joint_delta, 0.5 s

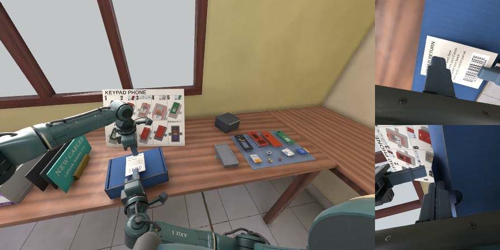R joints 17 -2 -66 92 -61 -64 163, 471 97 85, 98 10 -14, -14 -4 -99, 0. L joints 85 20 -92 69 86 -85 -35, 558 100 109, 0 0 -100, -99 -10 0, 0. Torso joints 417. Base. Head -14 35. Camera 114 -22 541, 79 -20 -58, -25 -97 0

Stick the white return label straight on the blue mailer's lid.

R500500501500501500499501 L482498496484490516487501 B500500500
